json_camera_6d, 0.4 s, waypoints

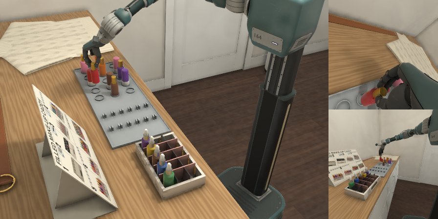R -313 -201 1520, -2 80 60, -92 -25 31, 14, tips 15 32 124, 24 62 126, 6 62 125, -10 40 61, -21 40 55. Base. Camera 913, 2 -80 -60
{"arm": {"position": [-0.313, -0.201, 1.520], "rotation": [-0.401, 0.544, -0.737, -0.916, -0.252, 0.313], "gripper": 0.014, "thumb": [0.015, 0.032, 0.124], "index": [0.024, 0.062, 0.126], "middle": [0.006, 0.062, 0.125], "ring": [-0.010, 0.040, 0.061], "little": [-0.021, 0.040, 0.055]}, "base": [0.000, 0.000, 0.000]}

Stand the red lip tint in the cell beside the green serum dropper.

{"arm": {"position": [-0.265, -0.207, 1.429], "rotation": [-0.400, 0.546, -0.736, -0.916, -0.249, 0.314], "gripper": 0.000, "thumb": [0.016, 0.046, 0.120], "index": [0.023, 0.054, 0.124], "middle": [0.006, 0.055, 0.122], "ring": [-0.010, 0.041, 0.057], "little": [-0.021, 0.040, 0.053]}, "base": [0.000, 0.000, 0.000]}
